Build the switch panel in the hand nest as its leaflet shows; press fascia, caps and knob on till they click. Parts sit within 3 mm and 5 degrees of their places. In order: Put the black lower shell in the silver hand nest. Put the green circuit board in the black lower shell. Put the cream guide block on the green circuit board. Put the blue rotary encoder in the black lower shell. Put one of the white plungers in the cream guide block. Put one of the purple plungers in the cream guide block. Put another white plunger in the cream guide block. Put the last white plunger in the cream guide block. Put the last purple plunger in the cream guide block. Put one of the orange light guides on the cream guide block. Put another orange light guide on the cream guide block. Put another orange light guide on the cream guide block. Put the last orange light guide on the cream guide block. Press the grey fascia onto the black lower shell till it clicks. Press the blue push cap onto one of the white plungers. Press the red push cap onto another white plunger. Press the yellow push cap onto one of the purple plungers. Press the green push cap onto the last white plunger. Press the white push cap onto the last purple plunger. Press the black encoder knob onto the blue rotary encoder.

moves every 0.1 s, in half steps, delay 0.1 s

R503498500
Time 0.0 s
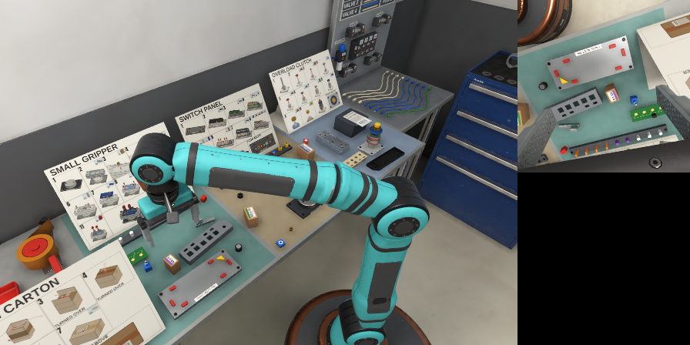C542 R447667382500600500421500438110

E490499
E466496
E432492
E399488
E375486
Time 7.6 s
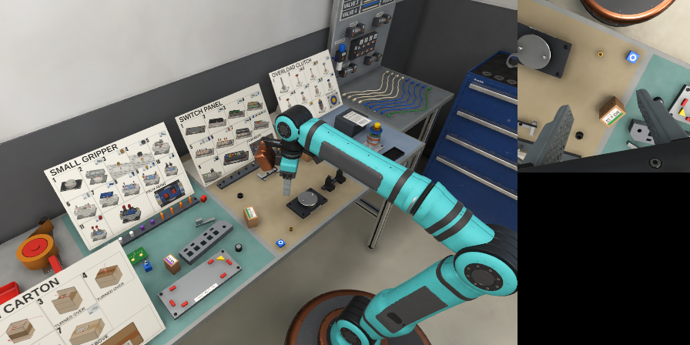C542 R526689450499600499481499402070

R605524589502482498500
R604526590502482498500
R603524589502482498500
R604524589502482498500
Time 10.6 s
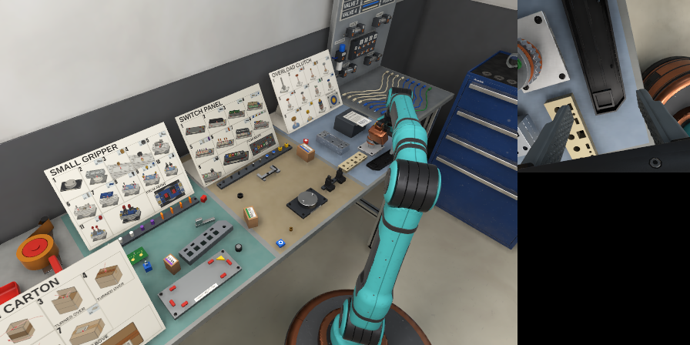C542 R629720538500600499563499422070

hold
hold
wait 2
R500504497
R503514497
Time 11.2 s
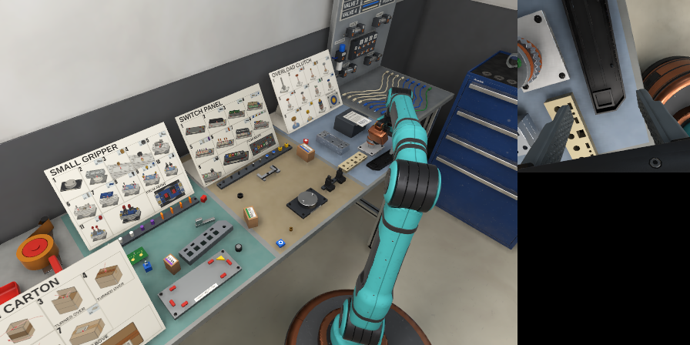C542 R628720538500600499563499422070

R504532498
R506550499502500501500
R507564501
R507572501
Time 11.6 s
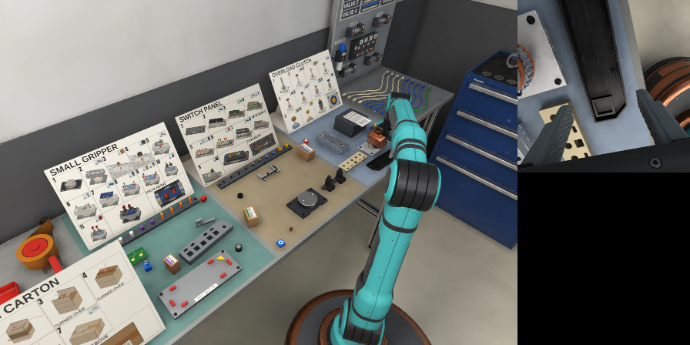C542 R629729538500600500563500422070

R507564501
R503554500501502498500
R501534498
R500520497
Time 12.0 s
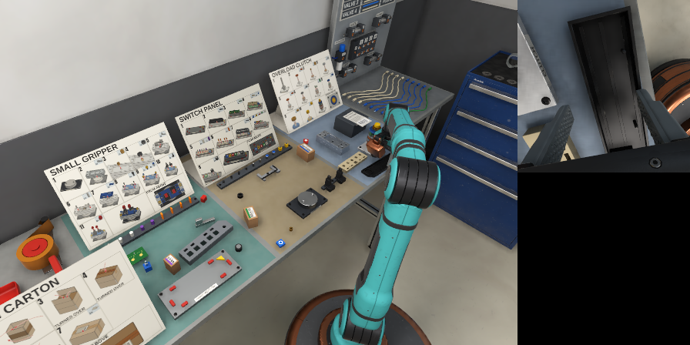C542 R630739539500600500562500422070

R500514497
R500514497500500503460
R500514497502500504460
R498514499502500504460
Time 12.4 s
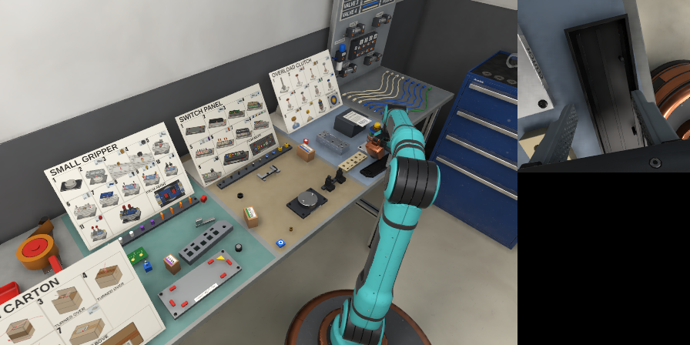C542 R630739539501600499562499422036

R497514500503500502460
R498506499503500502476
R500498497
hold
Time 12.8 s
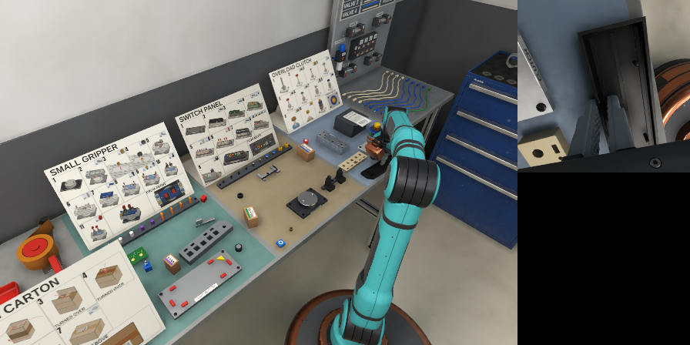C542 R630741539500600500562500422010

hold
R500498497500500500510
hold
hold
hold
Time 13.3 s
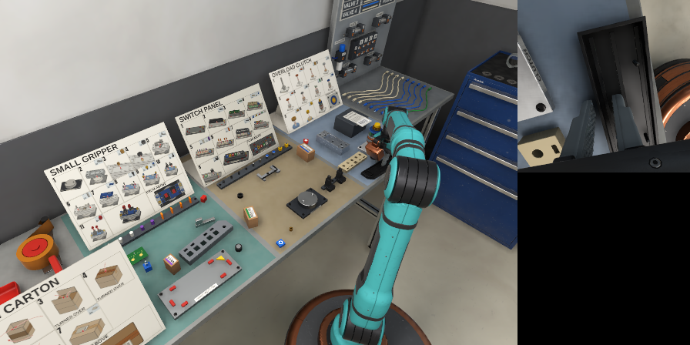C542 R630741539500600500562500422020

R500486497
R500468497
R499446489502500501540
R495432473502502501540
R494432459500502500540
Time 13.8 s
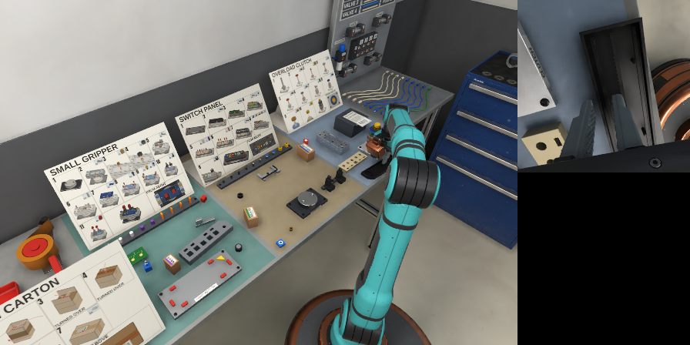C542 R630735538500600500562500422035

R493442451501502498524
R495460461
R497478475500500500500
hold
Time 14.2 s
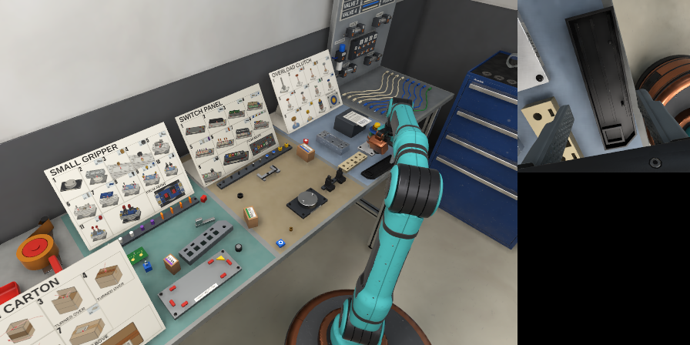C542 R629726531500600501561501421070

hold
hold
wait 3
R500506497
R500518497
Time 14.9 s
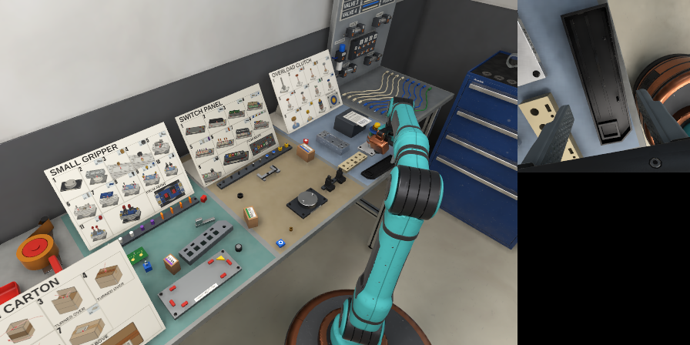C542 R629726531500600500561500421070

R500538497
R498554499
R498560499
R500554497
